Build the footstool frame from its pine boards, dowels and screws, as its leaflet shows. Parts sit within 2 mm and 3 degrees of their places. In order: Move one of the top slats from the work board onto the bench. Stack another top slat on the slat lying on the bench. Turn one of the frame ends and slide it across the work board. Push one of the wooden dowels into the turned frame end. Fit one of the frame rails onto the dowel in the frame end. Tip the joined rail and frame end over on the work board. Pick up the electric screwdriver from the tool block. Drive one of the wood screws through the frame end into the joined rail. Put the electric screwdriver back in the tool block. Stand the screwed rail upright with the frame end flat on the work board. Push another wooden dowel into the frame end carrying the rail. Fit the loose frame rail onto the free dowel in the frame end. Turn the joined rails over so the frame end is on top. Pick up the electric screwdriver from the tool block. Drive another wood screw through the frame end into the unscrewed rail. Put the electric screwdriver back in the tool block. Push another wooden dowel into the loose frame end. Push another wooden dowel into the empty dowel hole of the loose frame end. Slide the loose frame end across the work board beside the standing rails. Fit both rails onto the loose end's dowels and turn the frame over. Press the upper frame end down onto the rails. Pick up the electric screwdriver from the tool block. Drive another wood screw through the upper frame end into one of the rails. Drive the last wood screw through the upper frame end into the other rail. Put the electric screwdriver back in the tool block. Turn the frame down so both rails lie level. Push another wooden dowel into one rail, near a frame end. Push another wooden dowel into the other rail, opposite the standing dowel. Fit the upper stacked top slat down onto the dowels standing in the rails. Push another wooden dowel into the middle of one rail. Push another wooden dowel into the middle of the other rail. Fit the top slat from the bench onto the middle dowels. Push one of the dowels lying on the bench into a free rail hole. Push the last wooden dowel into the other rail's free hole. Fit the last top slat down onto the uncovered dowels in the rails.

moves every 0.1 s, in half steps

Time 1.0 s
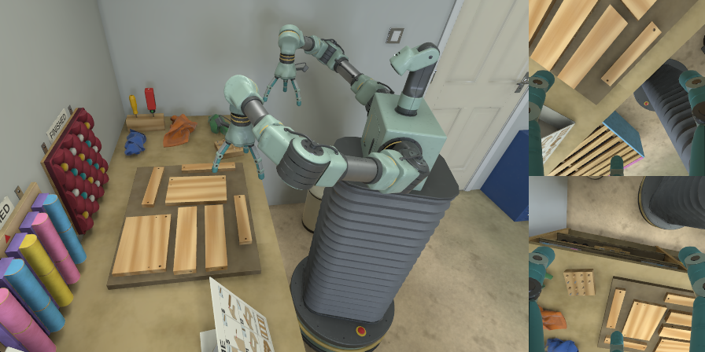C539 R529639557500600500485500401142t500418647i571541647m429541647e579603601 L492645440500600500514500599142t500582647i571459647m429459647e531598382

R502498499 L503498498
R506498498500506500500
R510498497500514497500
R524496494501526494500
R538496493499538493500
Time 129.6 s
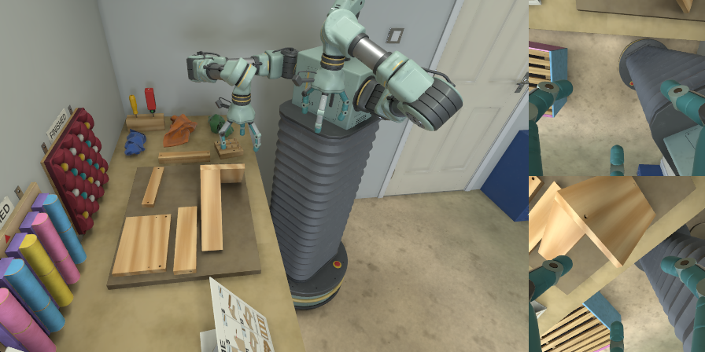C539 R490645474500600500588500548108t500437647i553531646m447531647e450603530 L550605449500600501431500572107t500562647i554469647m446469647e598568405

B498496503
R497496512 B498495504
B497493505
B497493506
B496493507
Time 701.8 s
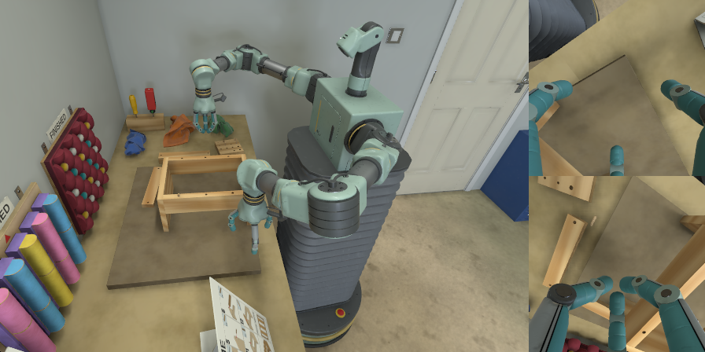C539 R452665527500600500517500401018t500481647i514508647m486508647e489609585 L504685405500600500517500401108t500562647i553468647m446469647e543601352

R569496583t500481500i518510500m482510500
R582496599
R586498601t500496500
R580498593
R566498575
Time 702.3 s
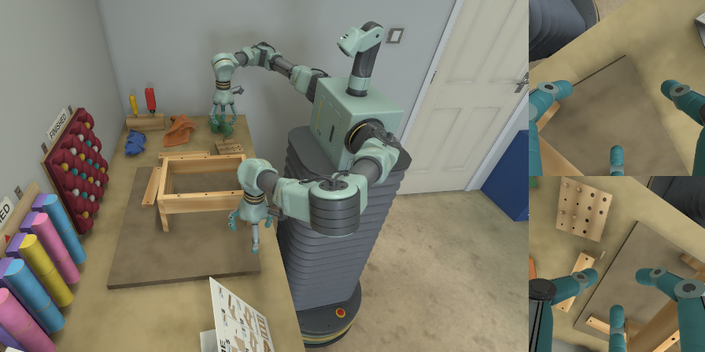C539 R468665547499600500517500401049t500467647i528516647m472516646e506611604 L504685406500600500517500401108t500562647i553468647m446469647e543601352

R549498556
R533498535
R518498517
hold
hold
hold
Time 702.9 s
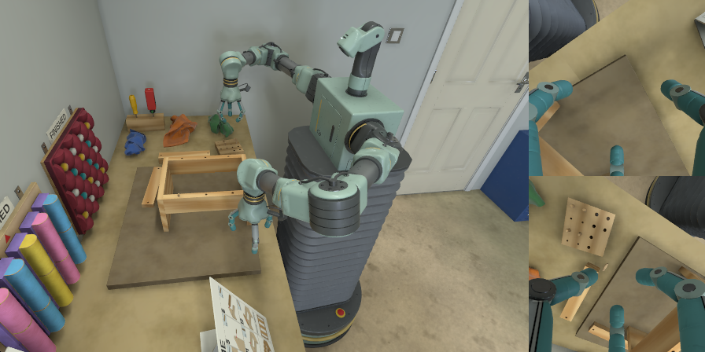C539 R474665554500600500517500401049t500467647i528516647m472516646e515613610 L504685406500600500517500401108t500562647i553468647m446469647e543601352

R498510514t500508500i493496500m506496500
R492528532t500512500i489494500m510494500
R481558558t500512500i489494500m510494500
R472580575t500506500i494496500m509495500
R468602586t500505500i495497500m504498500
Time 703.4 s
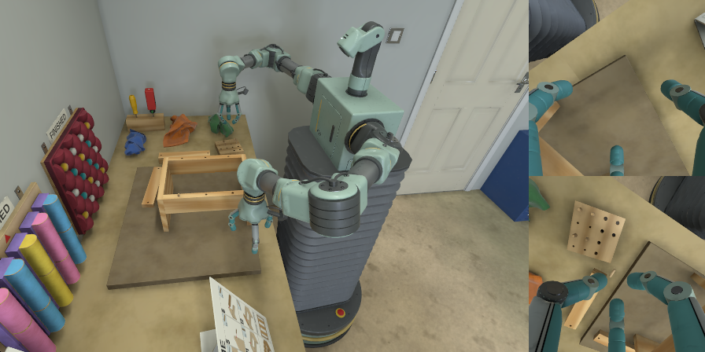C539 R471672560500600500517500401027t500479647i519511647m480511647e519616613 L504685405500600500517500401108t500562647i553468647m446469647e543601352

R467616589t500501500i498499500m501500500
R474620578t500505498i494497497m504498498
R479614562t500502500i498499500m502499500
R490592536t500505499i494497498m505497498
R497568515t500507497i491495496m509494496
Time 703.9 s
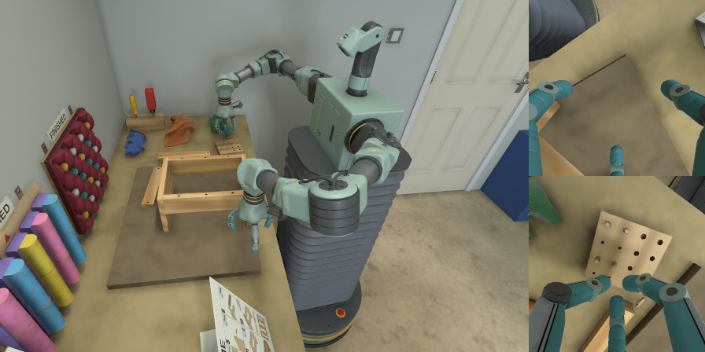C539 R465699578500600500517500401016t500484646i513508646m486508646e522622614 L504685406500600500517500401108t500562647i553468647m446469647e543601352

R501536502t500499501i501501501m500500501
Rt500497501
hold
hold
R502510499
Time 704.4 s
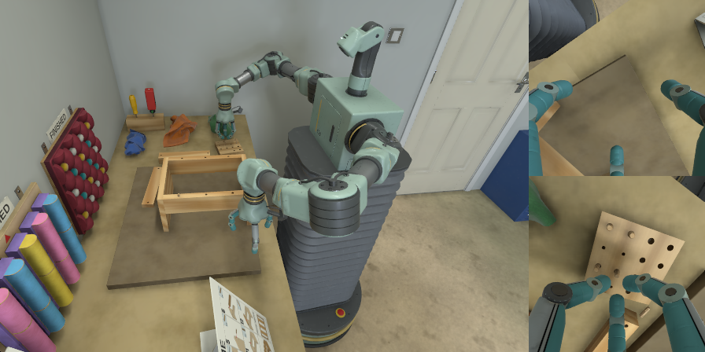C539 R465704578500600500517500401016t500483646i514508647m486508647e521623614 L504685406500600500517500401108t500562647i553468647m446469647e543601352

R500526497i501500500e483504491
R502540496e477506487
R502540496
R503534498
R504526499500500500500
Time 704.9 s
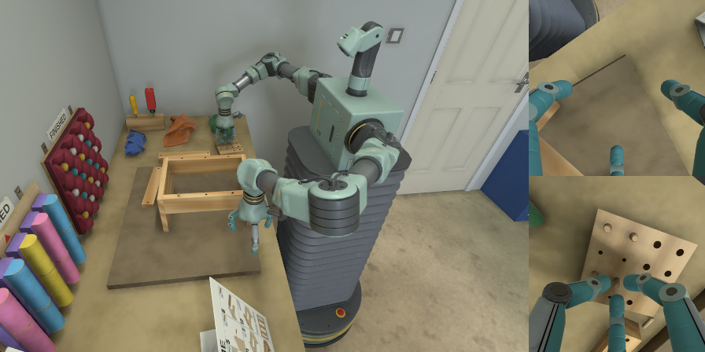C539 R464712578500600500517500401017t500483646i515508647m486508647e519624613 L504685406500600500517500401108t500562647i553468647m446469647e543601352

R503514500
hold
hold
hold
Rt500504500i496498500m504498500
Rt500505500i495497500m505497500
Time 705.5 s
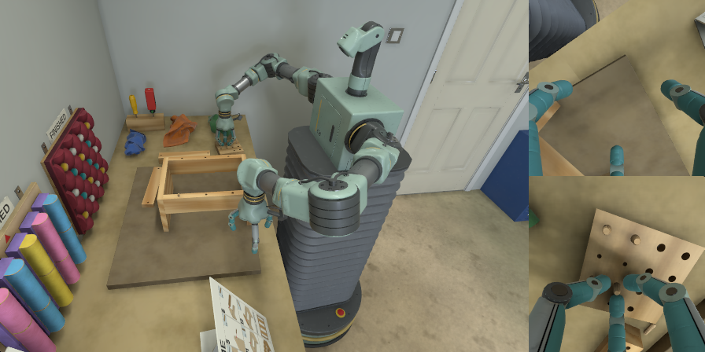C539 R464714578500600500517500401016t500484646i514508647m486508647e518625612 L504685406500600500517500401108t500562647i553468647m446469647e543601352

hold
Rt500505500i495497499m505497499
Rt500505500i495497500m505497500
Rt500505500i495497500m505497500
Rt500502499i496498498m504498498
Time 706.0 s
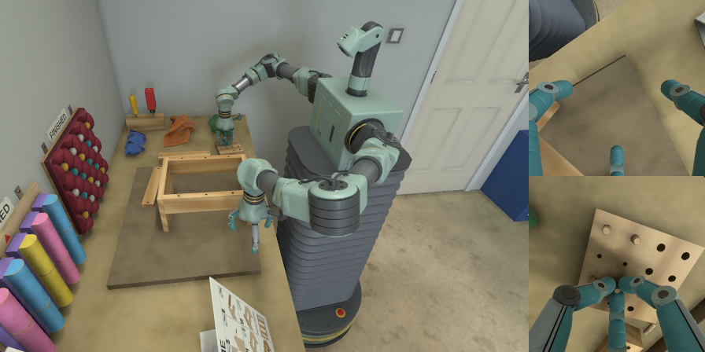C539 R464714578500600500517500401004t500490647i509505648m491505648e518625612 L504685406500600500517500401108t500562647i553468647m446469647e543601352

Rt500505496i492495494m508495494
Rt500507495i489494492m510494492
Ri490495494
Rm509495494
Ri491495495
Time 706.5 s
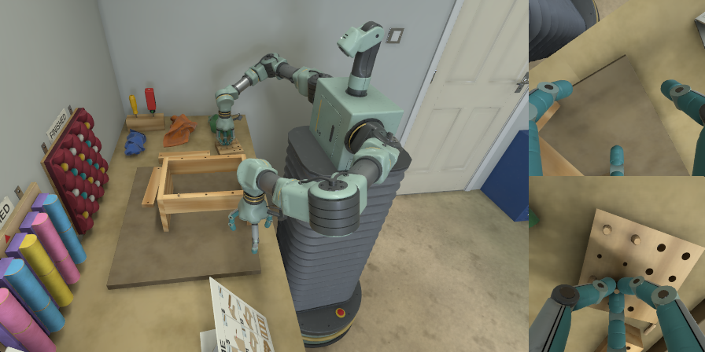C539 R464714578500600500517500401003t500490646i508505646m492504646e518625612 L504685406500600500517500401108t500562647i553468647m446469647e543601352

hold
Rm509495495
Rt500508496i490494493m511494494
R502494499t500510494i487492491m514493491
R502490499t500511494i486492491m514492491
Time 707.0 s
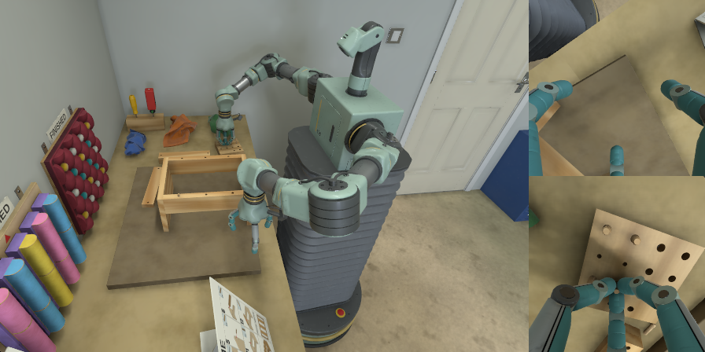C539 R464714578500600500517500401003t500490646i508505646m492504646e518625612 L504685406500600500517500401108t500562647i553468647m446469647e543601352

R503484498
R503480498
R502476499
R502474499
R502472499
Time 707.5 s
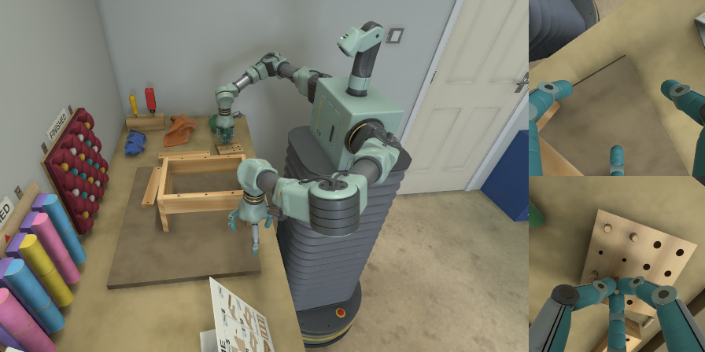C539 R464711578500600500517500401002t500490646i508505646m492504646e519624613 L504685406500600500517500401108t500562647i553468647m446469647e543601352

R503474498
hold
hold
hold
hold
R502478496
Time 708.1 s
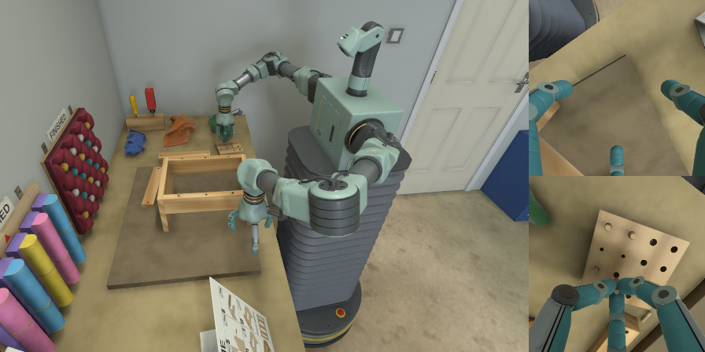C539 R464708578500600500517500401002t500490646i508505646m492504646e520623613 L504685406500600500517500401108t500562647i553468647m446469647e543601352

R499456488
R490428470
R482412448
R473402422
R467400402
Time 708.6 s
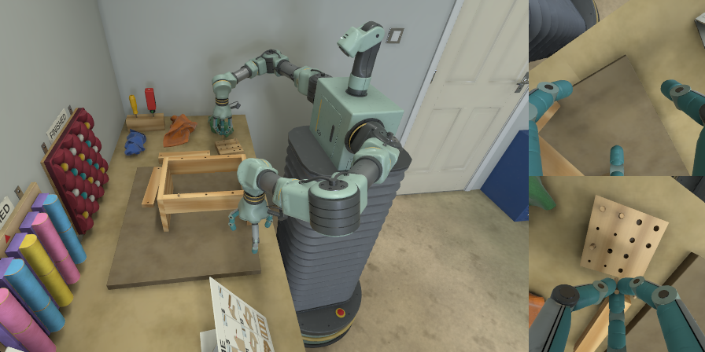C539 R461694570500600500517500401002t500490646i508505646m492504646e517620612 L504685406500600500517500401108t500562647i553468647m446469647e543601352

R461406388
R458412381e408466427
R456418378e409458419
R456422375e409458409
R458428373
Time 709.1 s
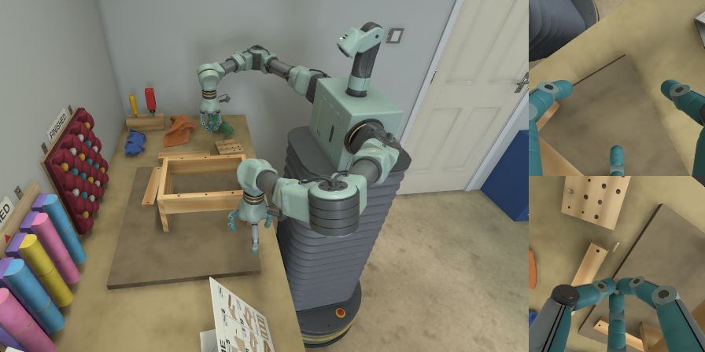C539 R452675545500600500517500401002t500490646i508505646m492504646e499613597 L504685406500600500517500401108t500562647i553468647m446469647e543601352

R455432370
R454440369i487491491
R453448367
R453454364
R453464364
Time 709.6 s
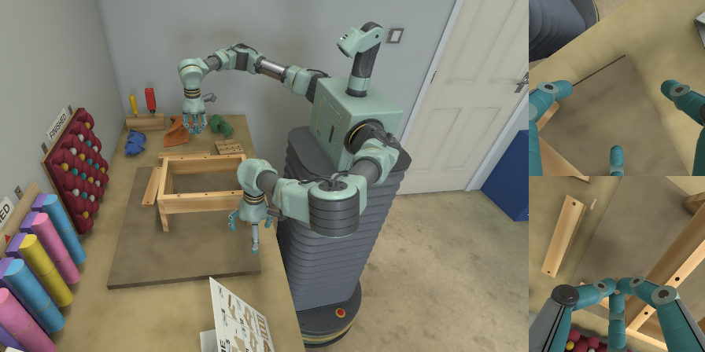C539 R441662516500600500517500401002t500490646i508504646m492504646e483605572 L504685405500600500517500401108t500562647i553468647m446469647e543601352

R456480372
R461496388
R472518418
R481534446
R492544476
